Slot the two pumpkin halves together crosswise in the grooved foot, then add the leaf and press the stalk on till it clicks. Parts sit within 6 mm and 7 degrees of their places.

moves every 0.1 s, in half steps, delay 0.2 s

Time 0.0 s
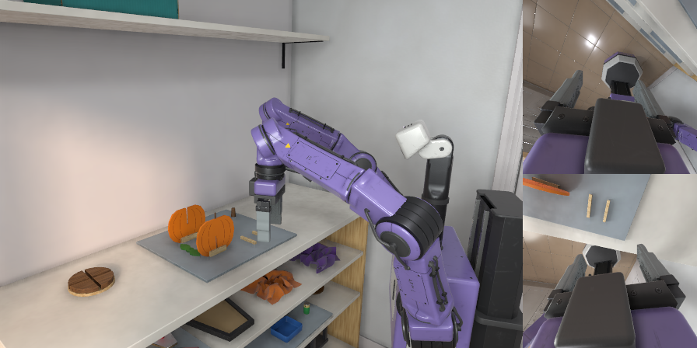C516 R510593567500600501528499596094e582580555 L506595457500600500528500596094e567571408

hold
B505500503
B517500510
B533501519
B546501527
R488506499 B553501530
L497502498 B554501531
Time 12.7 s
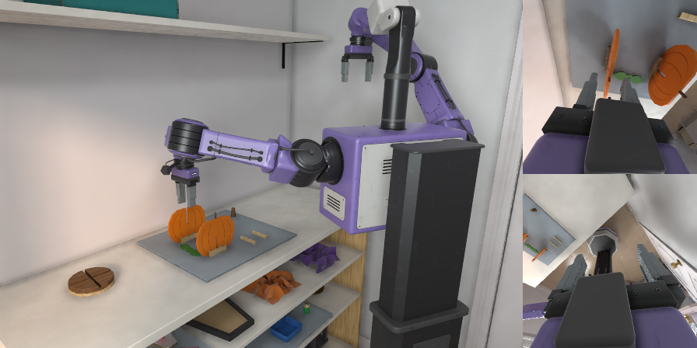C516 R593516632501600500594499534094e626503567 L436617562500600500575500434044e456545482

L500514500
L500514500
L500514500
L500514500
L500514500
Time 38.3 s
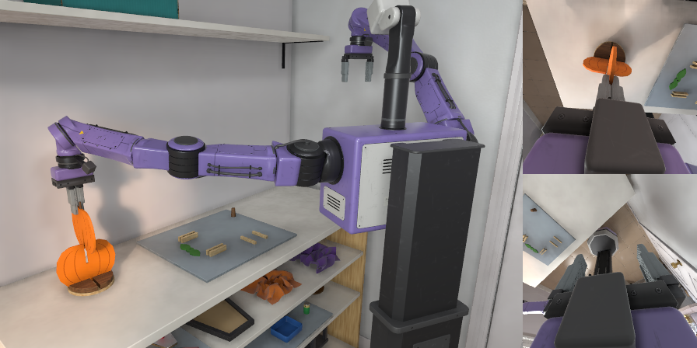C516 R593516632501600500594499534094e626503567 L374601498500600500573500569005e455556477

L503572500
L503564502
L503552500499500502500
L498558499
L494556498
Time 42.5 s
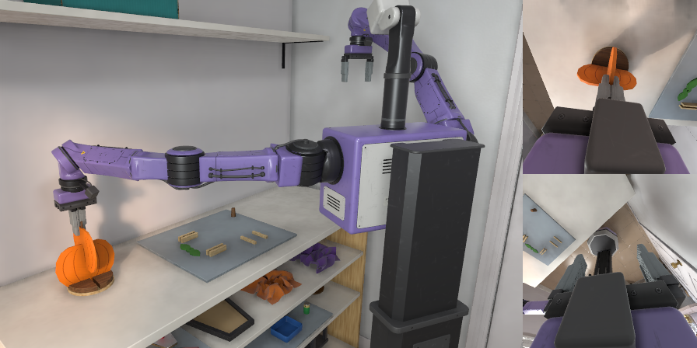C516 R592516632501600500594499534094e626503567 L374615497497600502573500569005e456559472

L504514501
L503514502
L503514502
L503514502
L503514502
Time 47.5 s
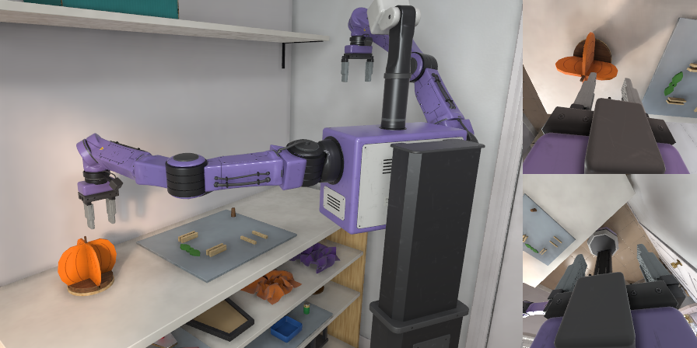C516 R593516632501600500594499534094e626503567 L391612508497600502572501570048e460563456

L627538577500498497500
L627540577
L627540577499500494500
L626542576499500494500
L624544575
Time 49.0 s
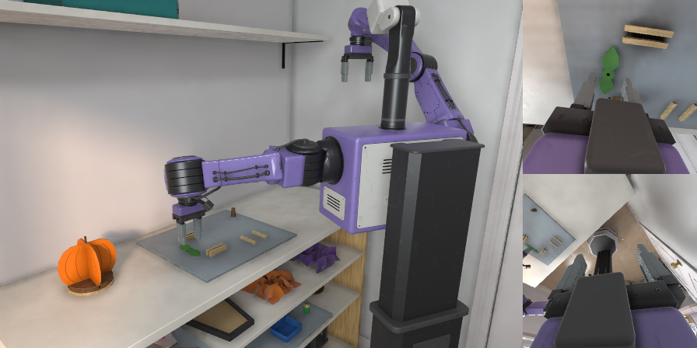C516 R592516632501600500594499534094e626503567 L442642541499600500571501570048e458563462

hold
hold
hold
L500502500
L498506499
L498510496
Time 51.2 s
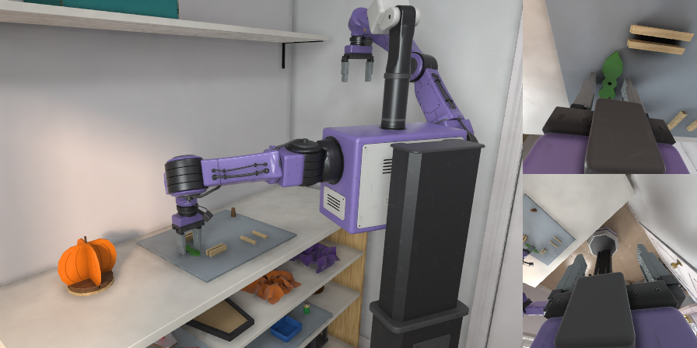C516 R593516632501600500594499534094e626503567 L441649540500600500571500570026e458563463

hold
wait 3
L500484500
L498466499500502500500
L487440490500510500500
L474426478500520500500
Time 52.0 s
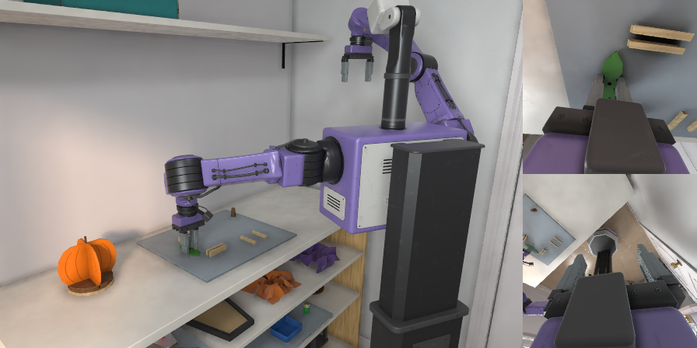C516 R592516632501600500594499534094e626503567 L441648540500600500571500570025e458563463

L456422465500532500500
L441426456500542500500
L433436450498548499500
L429446448498550499500
L429452448499550502500e509498477
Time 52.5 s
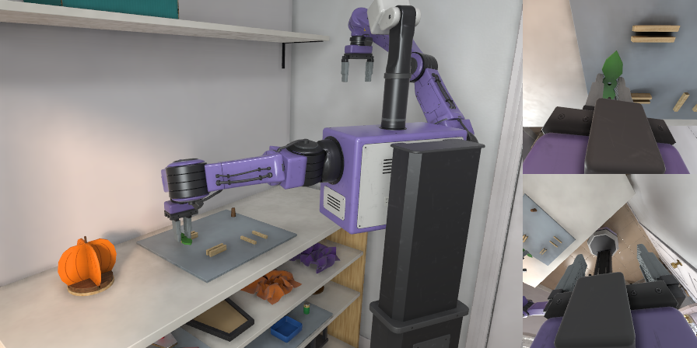C516 R593516632501600500594499534094e626503567 L434634534500600501583500556025e461564455

L429454448499552502500
L431454446499552502500
L429454445500552500500
L429456448500552500500
L429456448500552500500
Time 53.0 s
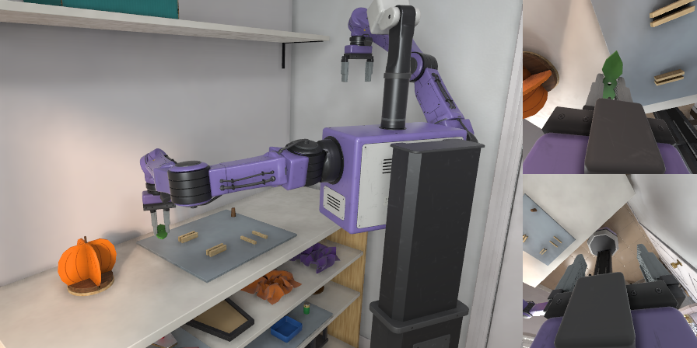C516 R593516632501600500594499534094e626503567 L420625524500600500597500523025e463564451

L429456448499550502500
L431454446499550502500
L431454446499550502500
L431456446499552502500
L429456448499552502500
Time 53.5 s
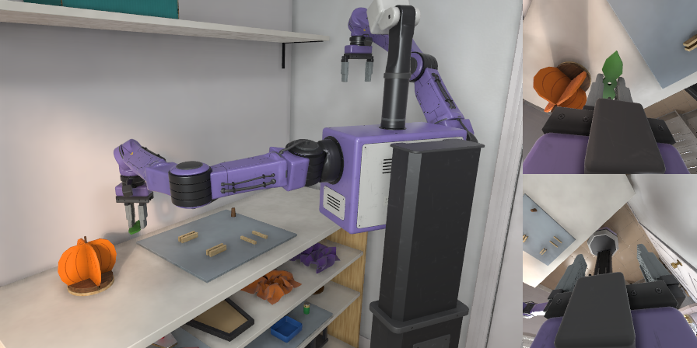C516 R592516632501600500594499534094e626503567 L406616513501600500599500488025e462564452

L429456448499552502500
L429456448499552502500
L429458448500552500500
L429464448500550500500
L433476450499548502500
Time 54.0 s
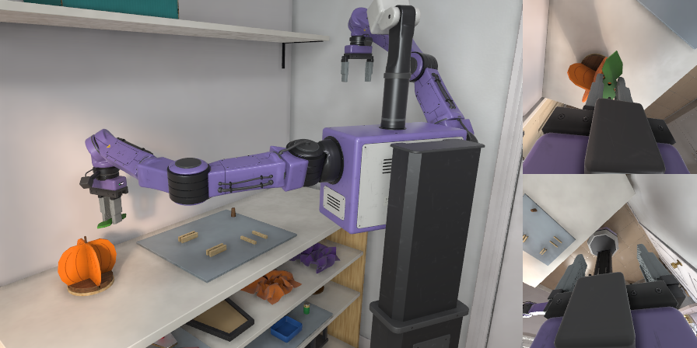C516 R592516632501600500594499534094e626503567 L392607502501600500589500453025e460562457

L442502457499542502500
L455526467500532503500
L471540479500520503500
L486540489
L495532496499504502500
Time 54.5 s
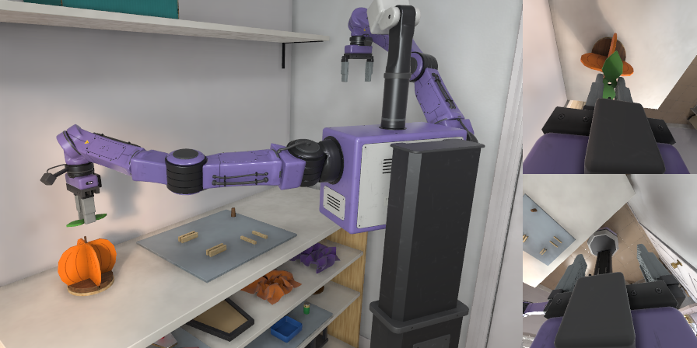C516 R592516632501600500594499534094e626503567 L380606494501600500571499430025e457560464

L498522499
L500514500
hold
hold
hold
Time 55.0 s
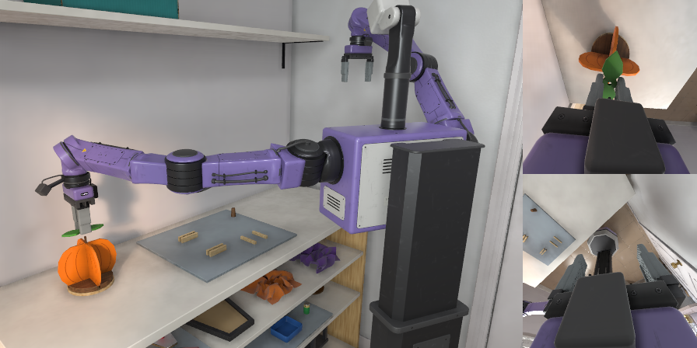C516 R592516632501600500594499534094e626503567 L379611493500600500569500428025e457560464

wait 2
L502504501
L503510502
L503514502
L502514501502500501500
L501514498
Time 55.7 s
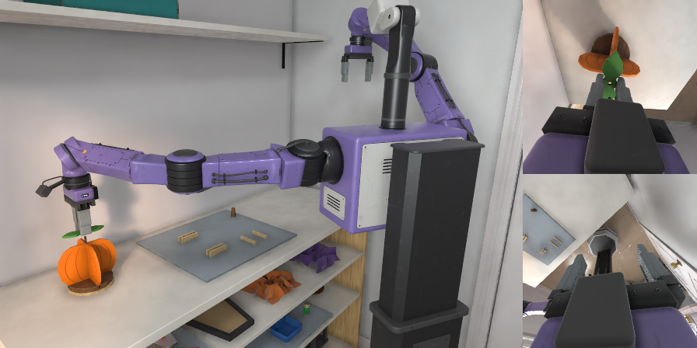C516 R592516632501600500594499534094e626503567 L379612493500600500569500428025e457560464

L501514498
L501514498
L500516500
L500516500
L500516500
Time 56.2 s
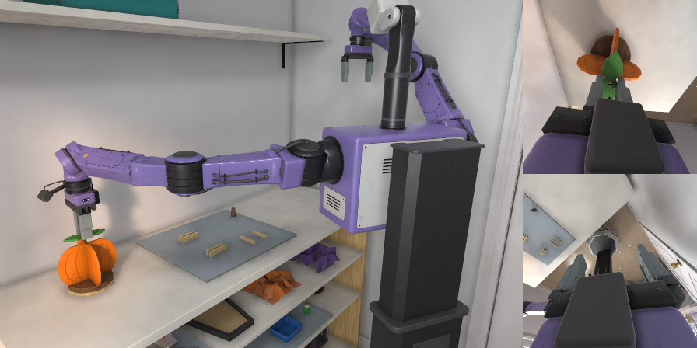C516 R592516632501600500594499534094e626503567 L379615493500600500569500428025e458561463

L500514500
L500514500
L500514500
L500516500
L500516500
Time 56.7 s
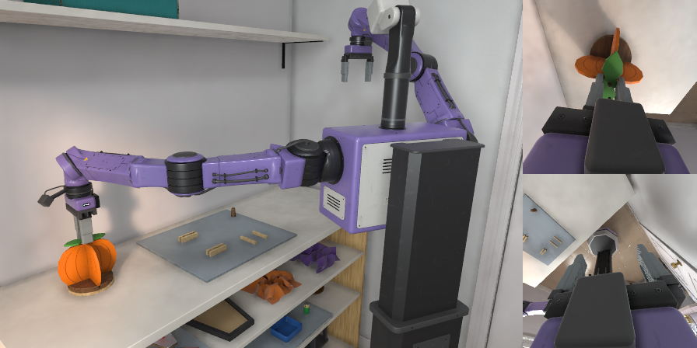C516 R592516632501600500594499534094e626503567 L379619493500600501569500428025e458561463

L500514500
L500500500
hold
hold
hold
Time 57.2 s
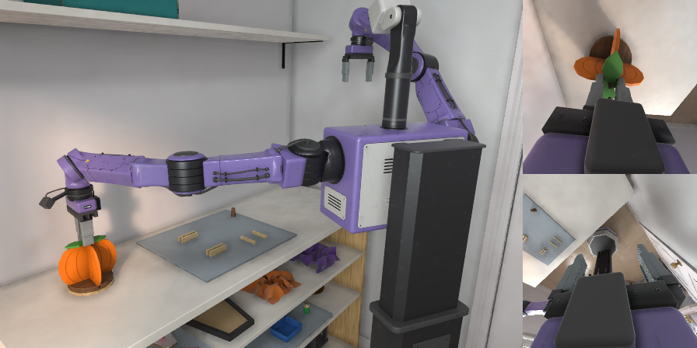C516 R593516632501600500594499534094e626503567 L379620493500600500569500428025e458561463

hold
hold
L500500500500500500515
hold
hold
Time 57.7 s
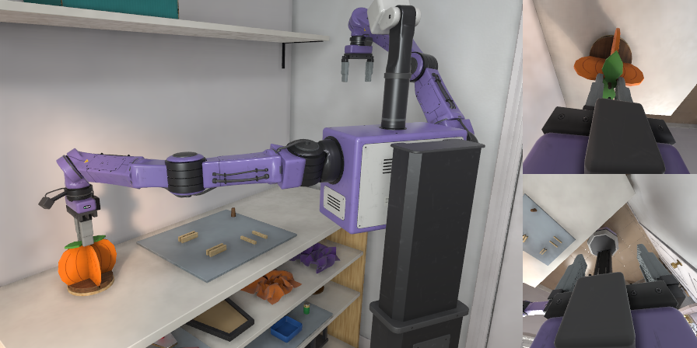C516 R593516632501600500594499534094e626503567 L379620493500600500569500428030e458561463

hold
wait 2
L500484500
L502466501
L509444512
L521432525
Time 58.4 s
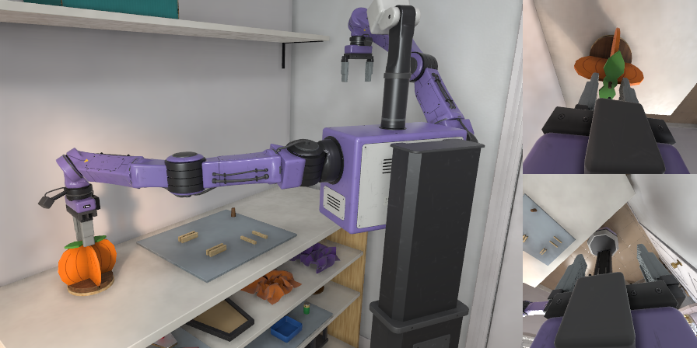C516 R592516632501600500594499534094e626503567 L379618493500600501569500428040e458561463

L544442555
L564464582
L577490602
L583506609
L588516613
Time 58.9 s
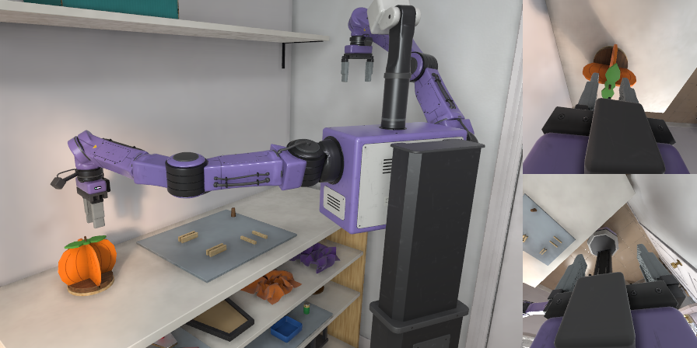C516 R593516632501600500594499534094e626503567 L387608504499600501569501428040e459562460

L590520614
L590522617
L590522617
L590522617
L589522616
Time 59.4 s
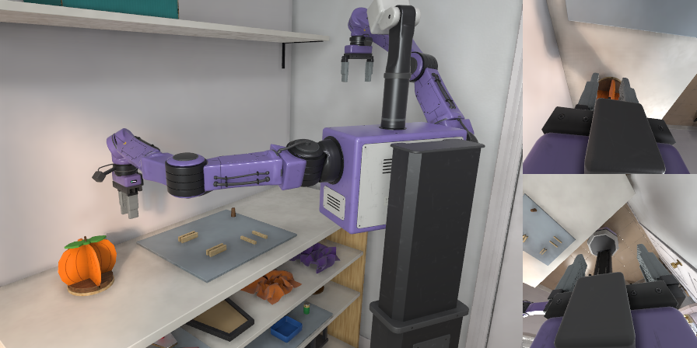C516 R593516632501600500594499534094e626503567 L404612527499600500569501428040e458561462

L588522613
L588522613
L588522613
L590522614500500500500
L588520613
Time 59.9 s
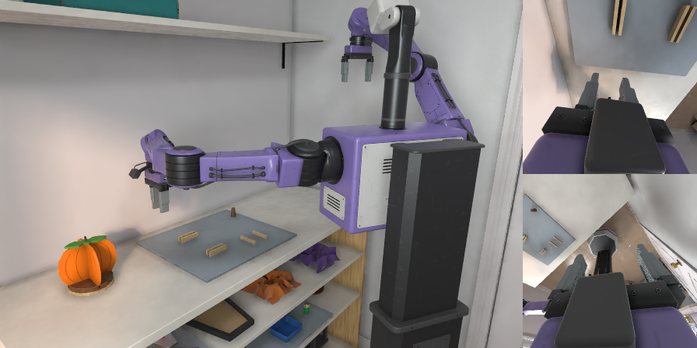C516 R592516632501600501594499534094e626503567 L422616550500600500569500428040e455558473

L587520614e496490592
L587520614
L587522614
L588522613
L588522613
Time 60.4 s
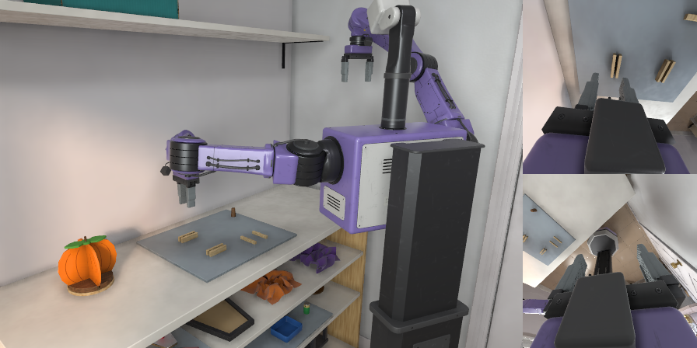C516 R592516632501600501594499534094e626503567 L439620573499600500569500428040e455556491

L588520613
L587520614e536502609
L587520614e544512612
L587522614
L583528609
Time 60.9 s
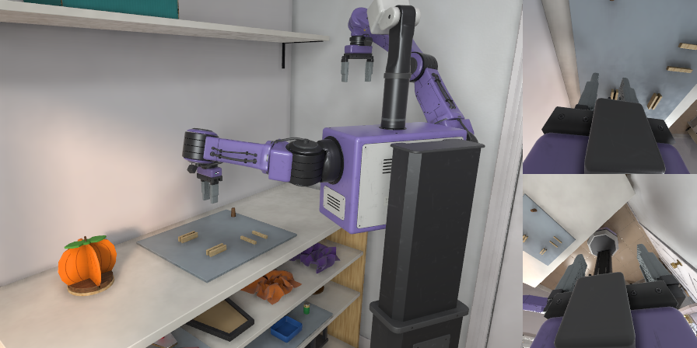C516 R593516632501600501594499534094e626503567 L456624595500600499569500428040e461555513

L578536603
L564546582
L549556561
L528554536
L511544518
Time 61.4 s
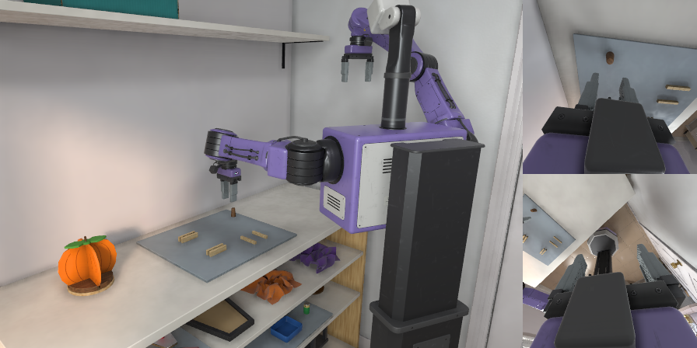C516 R593516632501600500594499534094e626503567 L471632614500600499569500428040e473559533

L502532507
L499520502
L500512500
L500506500
hold
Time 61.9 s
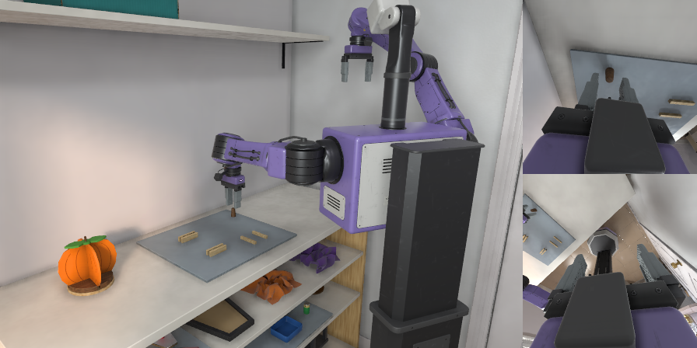C516 R592516632501600500594499534094e626503567 L472639617500600500569500428040e476562536

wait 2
L500502500
L500506500
L500510500
L500512500
L498514499
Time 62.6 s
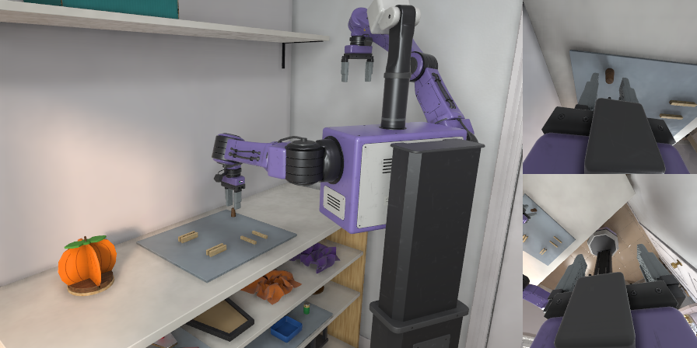C516 R593516632501600500594499534094e626503567 L472640617500600500569500428040e476563536

L498514499
L498514499498500499500
L500514500
L500514500
L500514500e501516498
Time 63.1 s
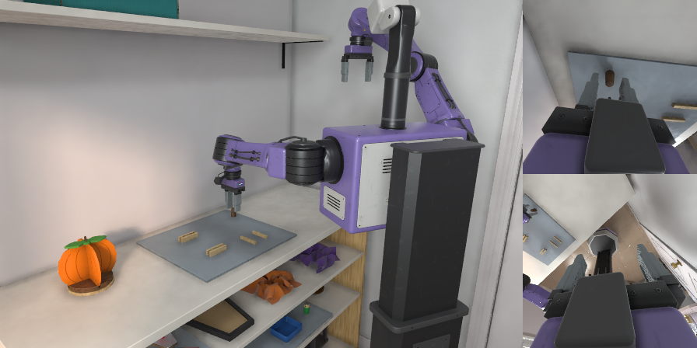C516 R593516632501600500594499534094e626503567 L472642617500600500569500428040e477564536

L500514500e501514498
L500514500
L500514500
L500514500
L500512500
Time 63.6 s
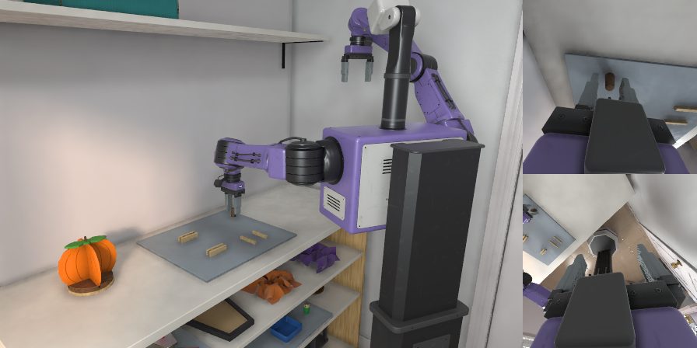C516 R592516632501600500594499534094e626503568 L472645617500600499569499428040e478567537

L500510500
L500508500
hold
hold
hold
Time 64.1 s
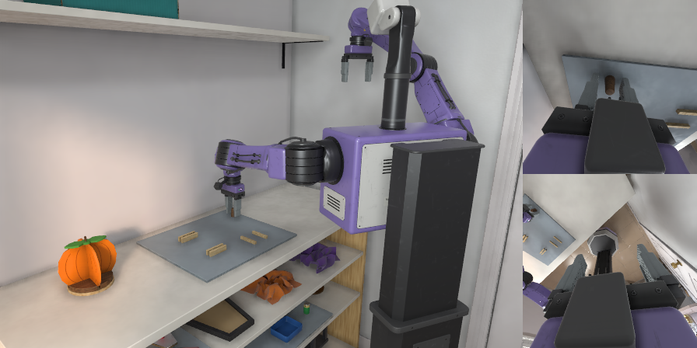C516 R593516632501600500594499534094e626503568 L472648617500600499569499428040e478568537

hold
L500500500500500500460
hold
hold
hold
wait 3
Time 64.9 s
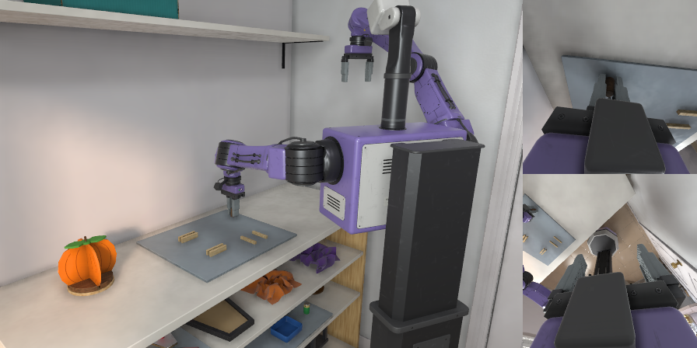C516 R593516632501600500594499534094e626503568 L472648617500600499569499428017e478568537

hold
L500482500
L498466496
L489442484
L476430465
L455428439
L438434416e430464410
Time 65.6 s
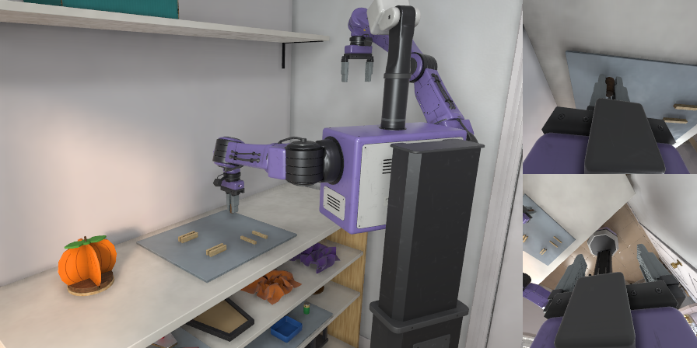C516 R593516632501600500594499534094e626503568 L470641615500600500569500428017e475563534

L423446398
L418454389
L416460385
L416462385
L416464385
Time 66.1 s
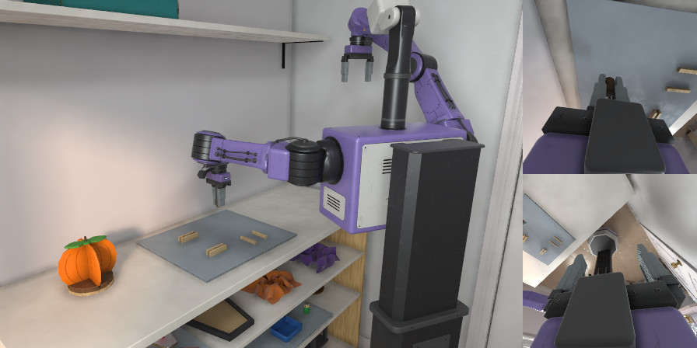C516 R592516632501600500594499534094e626503568 L456630596500600500569500428017e461557514

L416464385e469500390
L414464384
L414462384
L414462384
L414464384
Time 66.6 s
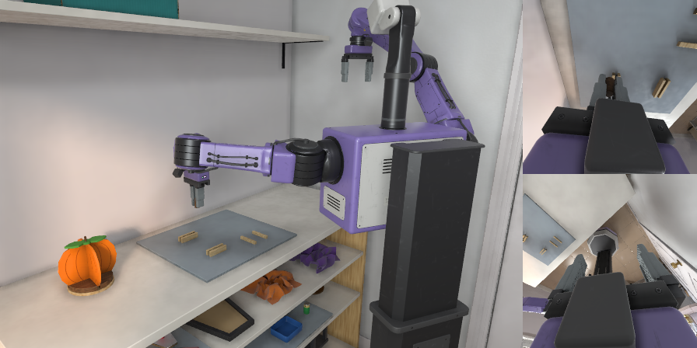C516 R592516632501600500594499534094e626503567 L439622573500600500569500428017e455556492

L414464384
L413464386
L413464386
L414464384
L414464384
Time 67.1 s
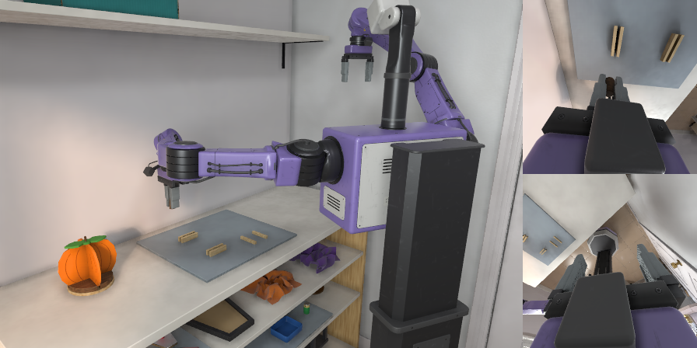C516 R593516632501600500594499534094e626503567 L422615551500600500569500428017e455558474

L414462384
L414462384
L415462387
L414464384
L414464384
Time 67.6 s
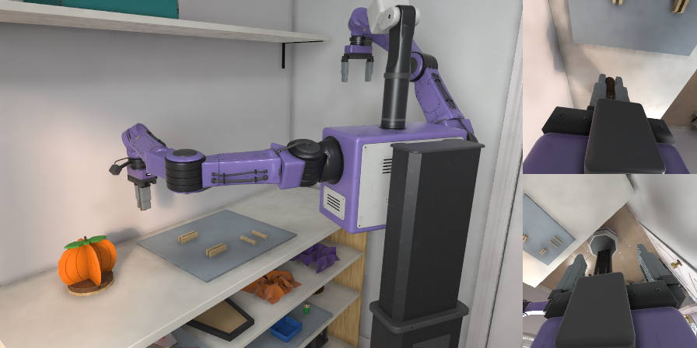C516 R593516632501600500594499534094e626503567 L405607528500600500569500428017e458561463

L414464384
L416464385
L415472387
L419484390
L434512411
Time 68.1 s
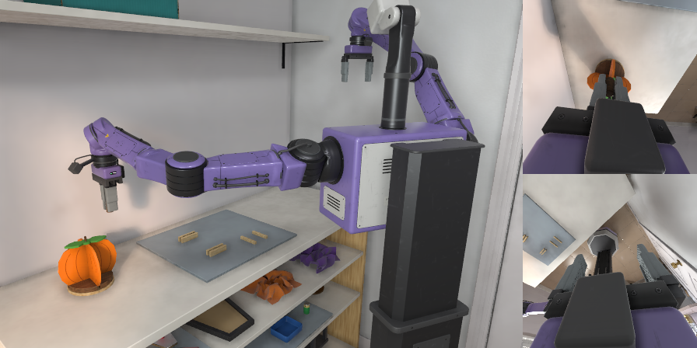C516 R592516632501600500594499534094e626503567 L389600506501600500569500428017e458561462

L453536435
L471546461
L486544482
L493532492
L500520497
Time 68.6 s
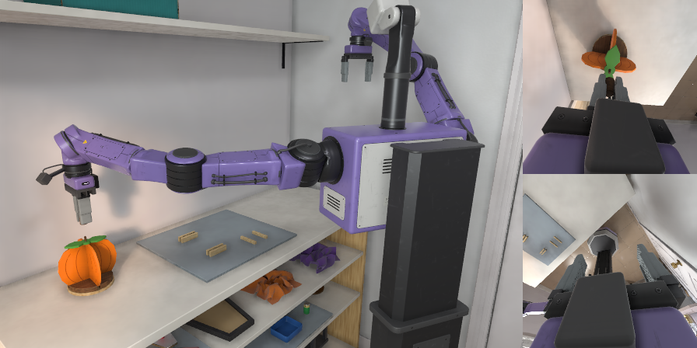C516 R592516632501600500594499534094e626503567 L379606493501600499569499428017e457560464

L500510500
L500506500
L500504500
hold
hold
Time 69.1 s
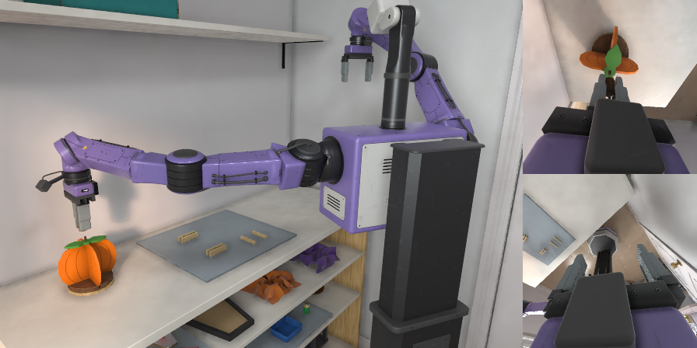C516 R592516632501600500594499534094e626503567 L379609493500600499569499428017e457560464

hold
L503502500
L503506500
L502510501502500501500
L502514501
L502514501
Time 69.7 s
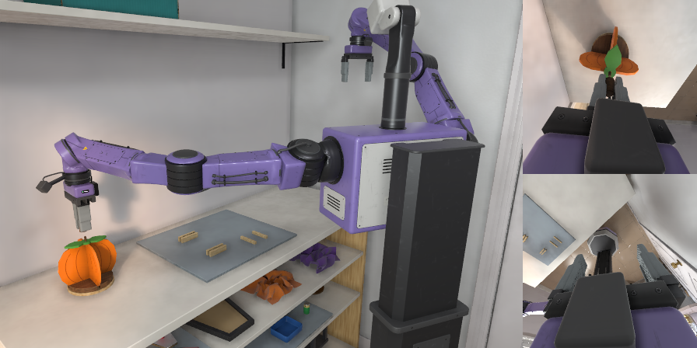C516 R592516632501600500594499534094e626503567 L379610493500600499569500428017e458561463

L502514501
L502514501
L502514501
L502516501
L502516501
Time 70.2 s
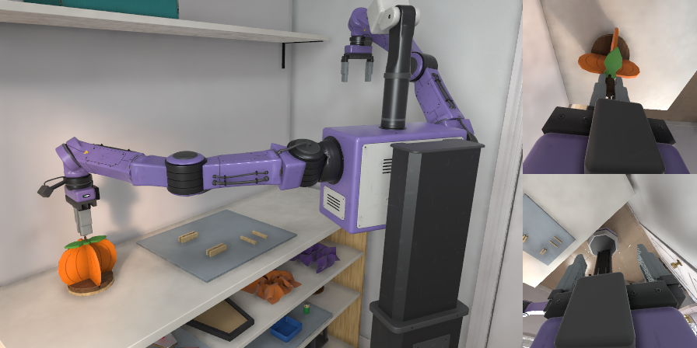C516 R592516632501600500594499534094e626503567 L379613493500600500569500428017e458561463

L501516498
L501514498
L500514500
L500514500
L500514500
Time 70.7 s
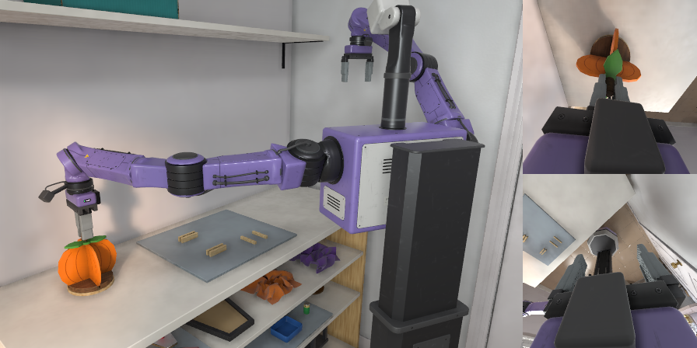C516 R592516632501600500594499534094e626503567 L380616493500600500569500428017e458562462

L500514500
L500514500
L498502499500500500500
hold
hold
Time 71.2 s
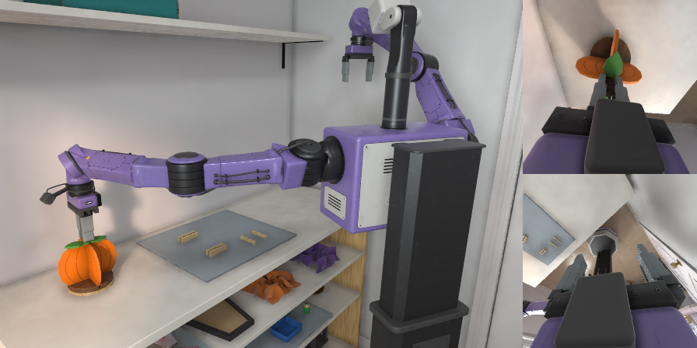C516 R593516632501600500594499534094e626503567 L380617494499600500569501428017e458562462

hold
hold
hold
L500498497
L500496497
